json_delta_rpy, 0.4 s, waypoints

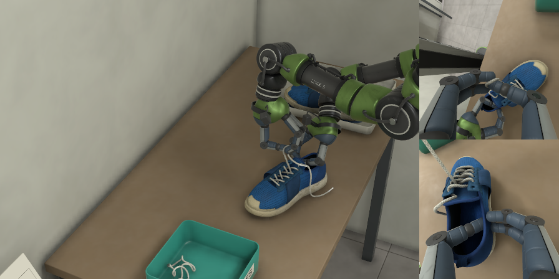R 484 16 55, 38 55 -74, 83 -56 1, 0, tips 0 -11 128, 12 4 128, -12 8 131. L 463 140 185, -57 17 -80, 82 25 -52, 0, tips 0 6 128, 12 1 130, -12 -5 129. Base. Camera 23 1438 1213, 37 -72 -59, -89 -45 -1

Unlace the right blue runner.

{"right": {"position": {"x": -2.2, "y": -1.1, "z": -7.7}, "rotation": {"roll": 0.0, "pitch": 0.3, "yaw": -0.3}, "thumb": {"thumb_x": 0.0, "thumb_y": 15.6, "thumb_z": -10.3}, "index": {"index_x": 0.0, "index_y": -8.9, "index_z": -4.3}, "middle": {"middle_x": 0.0, "middle_y": -14.4, "middle_z": -8.6}}, "left": {"position": {"x": -1.3, "y": 2.9, "z": 2.9}, "rotation": {"roll": 0.3, "pitch": 0.5, "yaw": 0.0}, "thumb": {"thumb_x": 0.0, "thumb_y": -11.5, "thumb_z": -8.5}, "index": {"index_x": 0.0, "index_y": 9.7, "index_z": -6.6}, "middle": {"middle_x": 0.0, "middle_y": 8.9, "middle_z": -5.6}}}
